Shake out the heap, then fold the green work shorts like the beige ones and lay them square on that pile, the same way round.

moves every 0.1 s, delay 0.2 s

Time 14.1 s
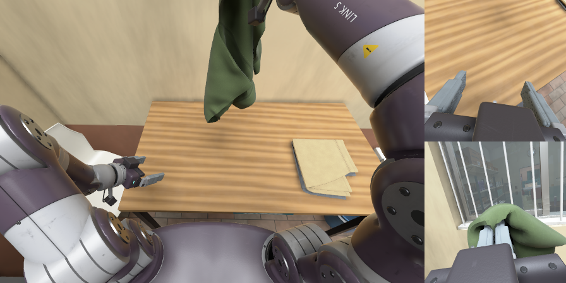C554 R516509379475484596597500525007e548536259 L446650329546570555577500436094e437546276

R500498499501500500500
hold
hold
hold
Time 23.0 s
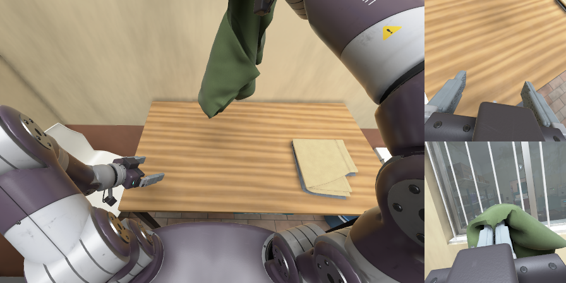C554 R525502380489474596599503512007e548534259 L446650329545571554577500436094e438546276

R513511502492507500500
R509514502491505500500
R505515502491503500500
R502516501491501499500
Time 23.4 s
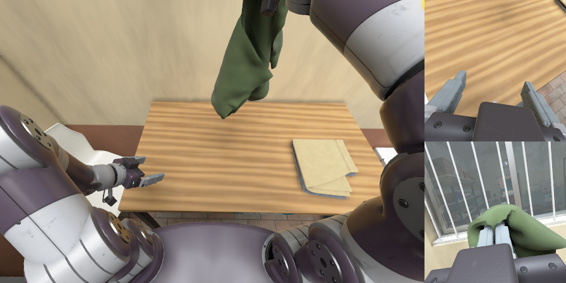C554 R531506381499484599600504501007e548533259 L446650329545571554577500436094e438546276

R499516500490500499500
R497516499490499499500
R494516498490497498500
R493515498491496498500
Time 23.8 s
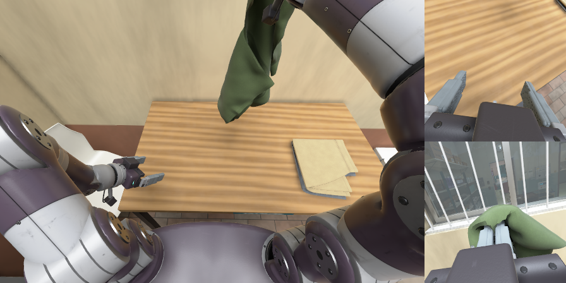C554 R531513382501497600600503499007e548533259 L446650329545571554577500436094e438546276

R491514498491495499500
R489513497492494499500
R487511495492493499500
R486509495493492499500
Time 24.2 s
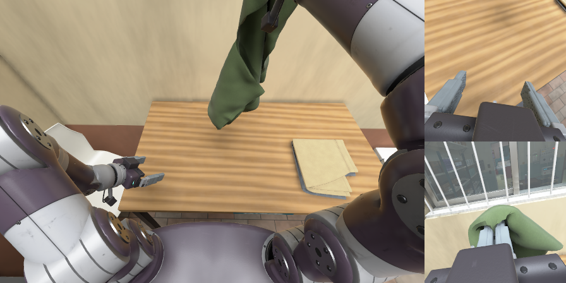C554 R528520381495511599600500505007e547533260 L446650329545571554577500436094e438546276

R484507494495491499500
R482505494496490499500
R481504494497490500500
R485502495498492500500
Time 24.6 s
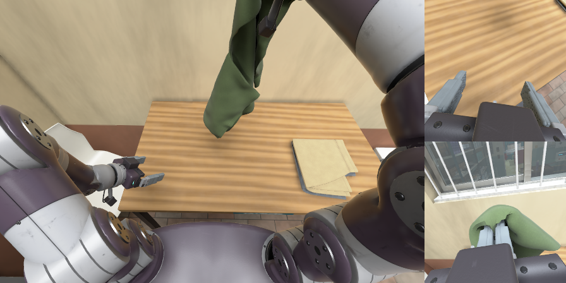C554 R521524380484520597599500517007e547533260 L446650329545571554577500436094e438546276

R489501496498494500500
hold
R499500498
hold
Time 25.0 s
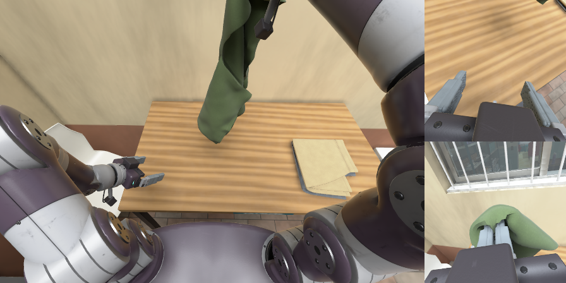C554 R516525378474524594596500526007e547533261 L446650329545571554577500436094e438546276

hold
R500498499
hold
hold
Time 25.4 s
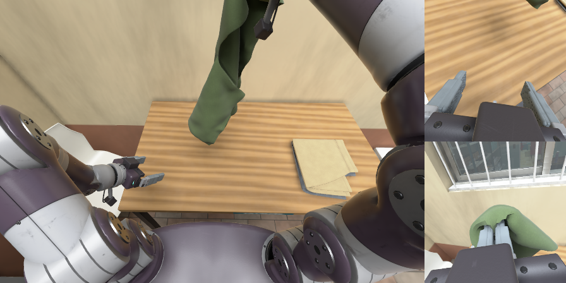C554 R516526378474524594596500527007e547533260 L446650329545571554577500436094e438546276

hold
hold
hold
R501487499
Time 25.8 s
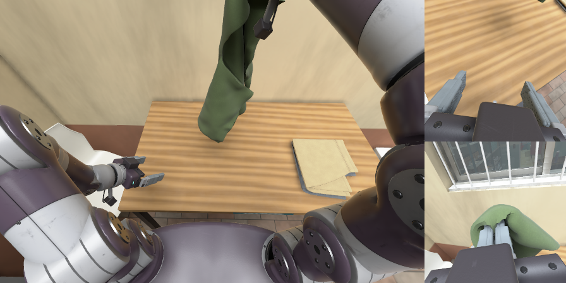C554 R515526378474524594596500527007e547533261 L446650329545571554577500436094e438546276

R501484500
R500522506
R499570513
R501561508
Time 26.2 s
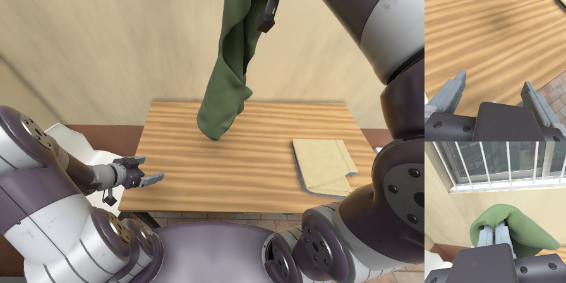C554 R515526379474524594596500527007e547533262 L446650329545571554577500436094e438546276

R502492491
R501431476
R501440479
R501509500
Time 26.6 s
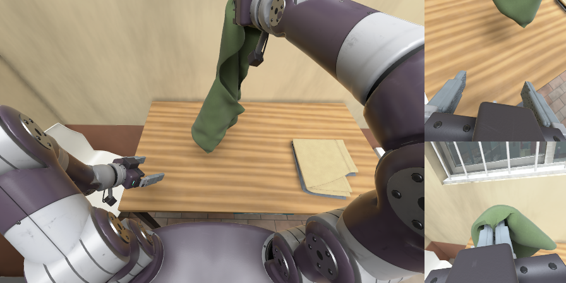C554 R515533379474524594596500527007e548533258 L446650328545571554577500436094e438546275

R500569522
R501558519
R501488497
R500428477
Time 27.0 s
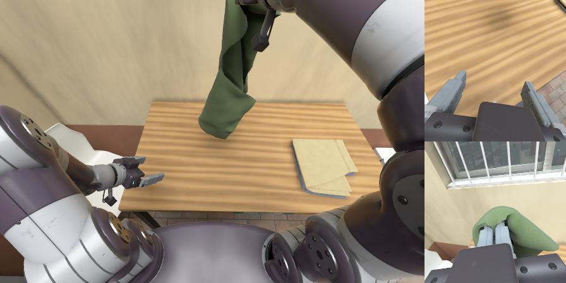C554 R515541382474524593596500527007e547533261 L446650329545571554577500436094e438546276

R501440477
R501510499
R500570523
R501559521
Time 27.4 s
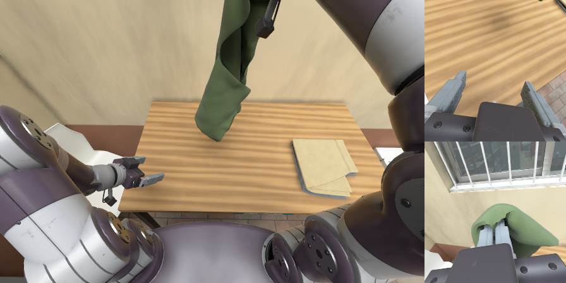C553 R516523376474523594596500527007e548533260 L446650329545570555577500436094e438546277

R502488498
R501430478
R501439479
R501485496
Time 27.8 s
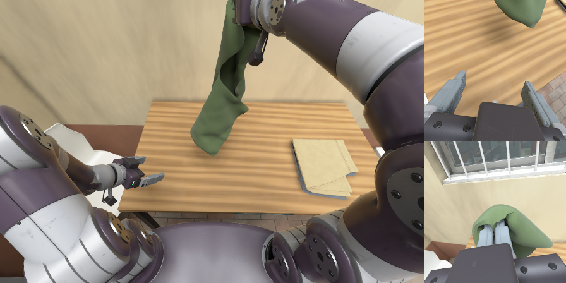C554 R515528378474524594596500527007e548533259 L446650328545571554577500436094e438546275

R501511508
hold
hold
hold
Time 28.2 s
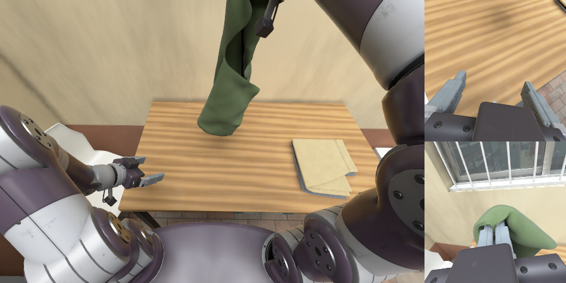C554 R516526378474524594596500527007e547533260 L446650328545571554577500436094e438546276

R500498497
hold
hold
hold
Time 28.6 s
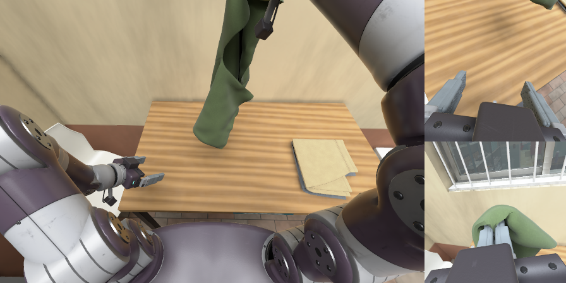C554 R516526378474524594596500527007e547533261 L446650329545571554577500436094e438546276

hold
hold
hold
hold
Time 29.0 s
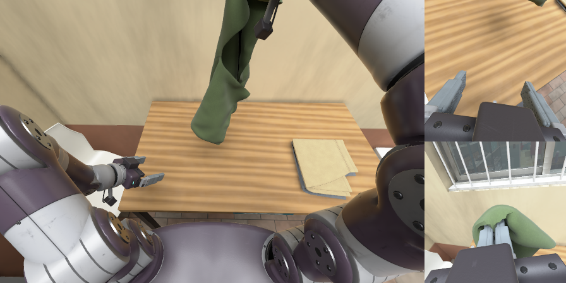C554 R516526378474524594596500527007e547533260 L446650329545571554577500436094e438546276

hold
hold
hold
hold
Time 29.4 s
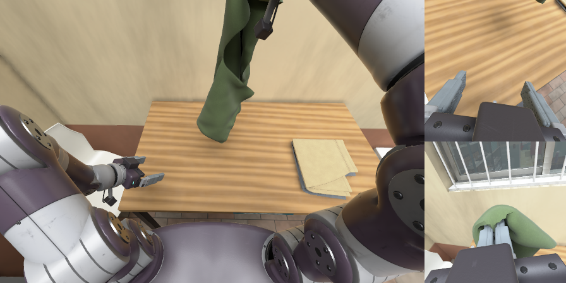C554 R516526378474524594596500527007e547533260 L446650329545571554577500436094e438546276

hold
hold
hold
hold
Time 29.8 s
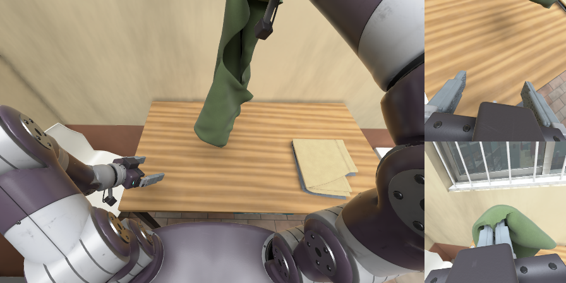C554 R516526378474524594596500527007e547533260 L446650329545571554577500436094e438546276

hold
hold
hold
hold
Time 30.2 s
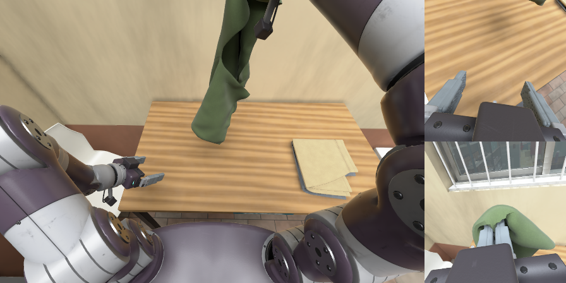C554 R516526378474524594596500527007e547533260 L446650329545571554577500436094e438546276

hold
hold
hold
hold
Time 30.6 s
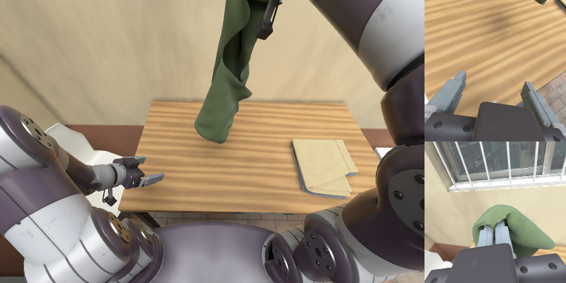C554 R516526378474524594596500527007e547533260 L446650329545571554577500436094e438546276

hold
hold
hold
hold
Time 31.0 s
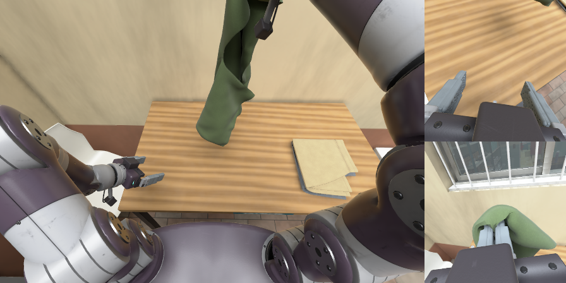C554 R516526378474524594596500527007e547533260 L446650329545571554577500436094e438546276

hold
hold
hold
hold
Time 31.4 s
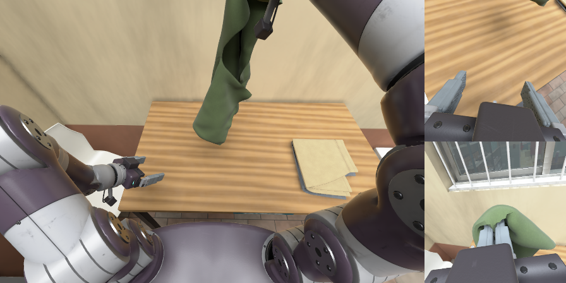C554 R516526378474524594596500527007e547533260 L446650329545571554577500436094e438546276

hold
hold
hold
hold
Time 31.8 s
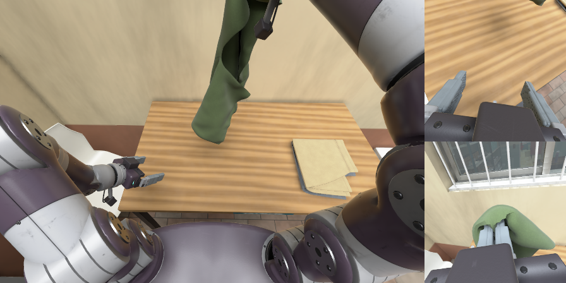C554 R516526378474524594596500527007e547533260 L446650329545571554577500436094e438546276

hold
hold
hold
hold
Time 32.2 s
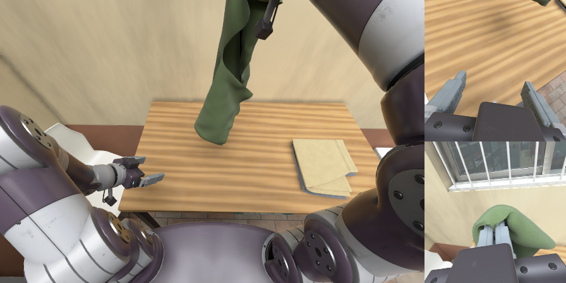C554 R516526378474524594596500527007e547533260 L446650329545571554577500436094e438546276

hold
hold
hold
hold
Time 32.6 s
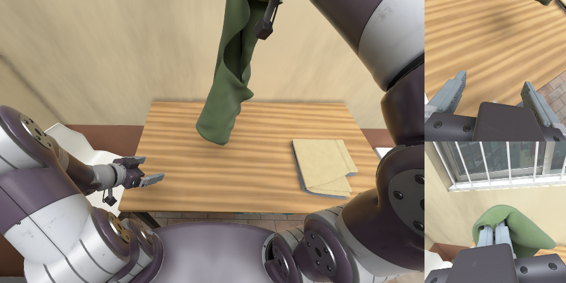C554 R516526378474524594596500527007e547533260 L446650329545571554577500436094e438546276

hold
hold
hold
hold
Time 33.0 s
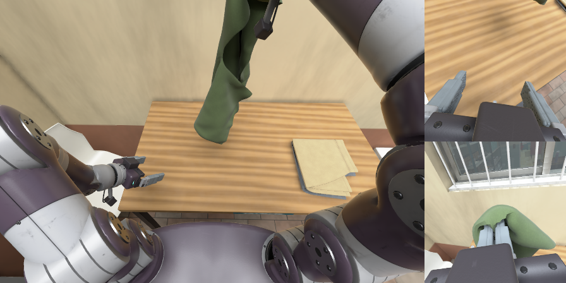C554 R516526378474524594596500527007e547533260 L446650329545571554577500436094e438546276

hold
hold
hold
hold
